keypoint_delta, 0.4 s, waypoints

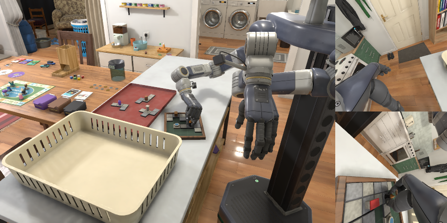R 103 628 962, -22 91 -35, 74 -7 -67, 2, tips 15 35 125, 16 59 126, 6 45 63, -10 43 56, -22 42 51. L 190 376 500, -11 99 3, 2 -2 100, 96, tips 15 12 123, 21 -106 124, 4 -106 125, -13 -107 122, -28 -104 102. Base. Camera 659, 0 51 86, 100 1 0

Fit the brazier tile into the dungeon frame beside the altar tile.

R500500500495500505505499495t500494500i499505500m500500500r500500500l500500500 L500500500 B500500500
